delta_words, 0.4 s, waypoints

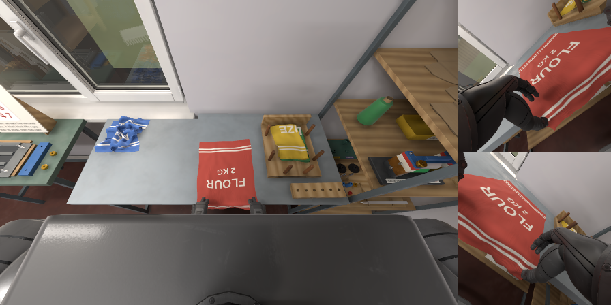R 102 732 100, -1 98 18, 0 -18 98, 41, tips 12 13 105, 20 66 106, 5 66 105, -8 34 56, -18 33 50. L -105 732 101, 0 98 18, 0 18 -98, 41, tips 13 -12 105, 20 -66 105, 5 -66 105, -8 -34 55, -18 -33 50. Base. Head 0 62. Camera 761, 0 88 47, 100 0 0

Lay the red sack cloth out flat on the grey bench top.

R left 6 up 35 away 39 tipnear 2 ccw 2 tipright 1t500500500i500500500m501500500r500500500l501500500 L right 4 up 33 away 40 tipnear 2 cw 1 open 1t500500500i500500500m500500500r500500500l500500500 B500500500
